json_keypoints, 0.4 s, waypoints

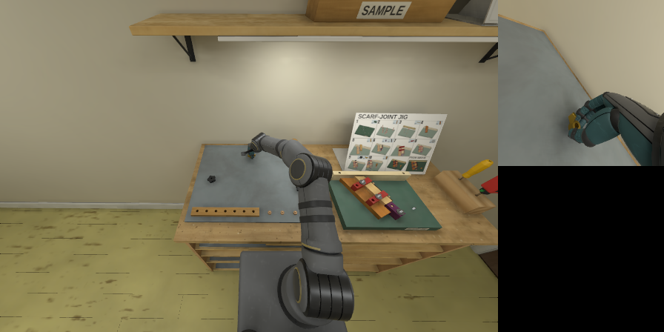R 667 144 891, 0 0 -100, 98 22 0, 10, tips 13 29 105, 20 51 105, 6 50 105. Base. Head 0 49. Camera 19 159 1544, 66 0 -75, 0 -100 0
{"arm": {"points": [666.6, 144.0, 1011.3, 652.1, 140.3, 891.3, 681.0, 146.8, 891.3], "thumb": [13.0, 28.6, 104.5], "index": [19.9, 51.4, 105.3], "middle": [5.5, 50.3, 105.3]}, "base": [0.0, 0.0, 0.000], "head": [0.000, 0.849]}

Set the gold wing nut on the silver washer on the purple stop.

{"arm": {"points": [648.2, 141.0, 1091.0, 638.9, 137.3, 971.0, 658.0, 143.4, 971.0], "thumb": [13.0, 35.7, 102.5], "index": [18.9, 46.6, 104.2], "middle": [5.5, 47.4, 104.3]}, "base": [0.0, 0.1, 0.000]}
